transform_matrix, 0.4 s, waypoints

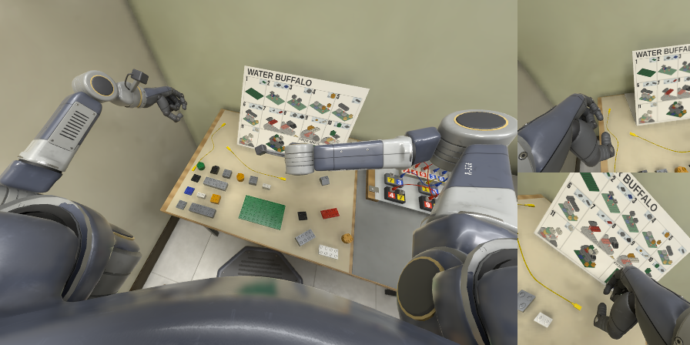R 453 -73 115, -1 0 -100, 98 -19 0, 8, tips 17 30 106, 18 63 108, 6 43 74, -10 40 66, -21 39 60. L 556 307 227, 0 -50 -86, -100 0 0, 13, tips 17 -27 106, 17 -67 107, 6 -43 75, -10 -40 66, -21 -39 59. Base. Camera 100 7 670, 49 5 -87, 9 -100 0
right matrix: 0.195 0.981 -0.005 0.453 0.981 -0.195 -0.004 -0.073 -0.005 -0.004 -1.000 0.115; gripper: 0.008; thumb: 0.017 0.030 0.106; index: 0.018 0.063 0.108; middle: 0.006 0.043 0.074; ring: -0.010 0.040 0.066; little: -0.021 0.039 0.060
left matrix: -0.003 -1.000 -0.004 0.556 -0.864 0.005 -0.503 0.307 0.503 0.002 -0.864 0.227; gripper: 0.013; thumb: 0.017 -0.027 0.106; index: 0.017 -0.067 0.107; middle: 0.006 -0.043 0.075; ring: -0.010 -0.040 0.066; little: -0.021 -0.039 0.059
base: 0.000 0.000 0.000

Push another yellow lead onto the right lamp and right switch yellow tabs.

right matrix: 0.195 0.981 -0.002 0.454 0.981 -0.195 -0.003 -0.074 -0.003 -0.002 -1.000 0.053; thumb: 0.017 0.029 0.107; index: 0.018 0.063 0.107; middle: 0.006 0.043 0.075; ring: -0.010 0.040 0.067; little: -0.021 0.039 0.059
left matrix: -0.003 -1.000 -0.004 0.556 -0.864 0.005 -0.504 0.307 0.504 0.002 -0.864 0.228; gripper: 0.014; thumb: 0.017 -0.026 0.106; ring: -0.010 -0.040 0.065; little: -0.021 -0.039 0.060
